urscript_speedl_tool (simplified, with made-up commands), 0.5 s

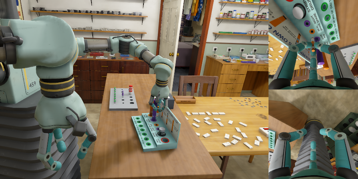R -136 290 322, 1 100 0, -99 1 -16, 43, tips 0 -29 147, 26 15 147, -25 15 146. L 147 454 868, 0 98 18, -98 4 -22, 7, tips 0 11 146, 10 -6 146, -10 -5 146. Base. Camera 592, 2 37 93, 100 -4 0

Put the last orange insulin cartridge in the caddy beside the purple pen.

right: speedl(in_tool([0.000, 0.000, 0.000, 0.00, 0.00, 0.00]), a=5)
right: rq_move(178)
right: set_thumb([0.000, 0.000, 0.000])
right: set_index([0.000, 0.000, 0.000])
right: set_middle([0.000, 0.000, 0.000])
left: speedl(in_tool([0.009, 0.004, 0.048, 0.00, 0.00, 0.00]), a=5)
left: rq_move(255)
left: set_thumb([0.000, 0.000, 0.000])
left: set_index([0.000, 0.000, 0.000])
left: set_middle([0.000, 0.000, 0.000])
set_base([0.000, 0.000, 0.000])
